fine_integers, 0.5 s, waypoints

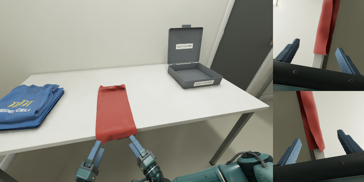R 436 -62 784, 88 43 21, -22 -1 97, 85. L 439 80 783, 88 -43 20, 22 1 -97, 85. Base. Head -11 34. Camera 116 -18 1290, 81 -16 -57, -20 -98 0
43590,-6172,78371,7722,13601,15851,8491,43914,8042,78320,-7597,13739,-15761,8499,0,0,0,-2006,6015

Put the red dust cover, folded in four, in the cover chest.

48857,-5506,79254,7920,13790,15799,8491,49115,6498,79272,-7854,13959,-15696,8499,0,9,-5,-2031,6042
